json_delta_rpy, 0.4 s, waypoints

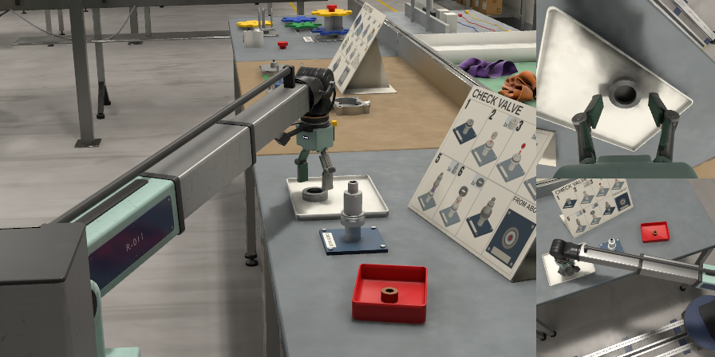R 899 -465 43, 0 0 -100, 82 58 0, 72. Base. Camera -1020 -263 673, 95 -5 -31, -6 -100 -2

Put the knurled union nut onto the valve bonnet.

{"arm": {"position": {"x": 0.1, "y": -0.1, "z": -23.1}}}
